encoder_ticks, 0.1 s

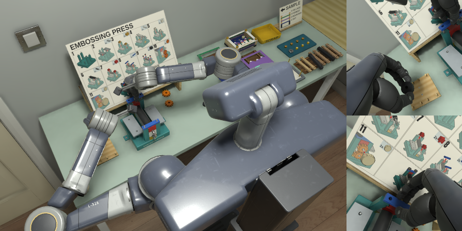R joints 0 88 -84 74 51 -85 74, 561 81 155, 0 0 -100, 100 -1 0, 11, tips 15 32 124, 24 58 125, 6 59 125, -10 43 56, -22 42 51. L joints 75 93 -75 123 73 -76 49, 433 255 201, 0 0 -100, -100 0 0, 17, tips 16 -30 124, 24 -62 125, 6 -63 125, -10 -43 56, -22 -42 51. Torso joints 528. Base. Camera -208 359 1124, 50 -31 -81, -52 -85 0
2043,3048,1093,2885,2625,1086,2893,11,15,32,124,24,58,125,6,59,125,-10,43,56,-22,42,51,2907,3102,1190,3446,2874,1186,2611,17,16,-30,124,24,-62,125,6,-63,125,-10,-43,56,-22,-42,51,528,0,0,2048

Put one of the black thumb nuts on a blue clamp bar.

2037,3043,1097,2869,2628,1083,2900,0,17,46,120,22,50,122,6,53,122,-11,43,56,-21,41,51,2907,3102,1190,3446,2874,1186,2611,2,17,-45,119,22,-54,122,6,-56,123,-10,-43,56,-21,-41,51,528,0,0,2048
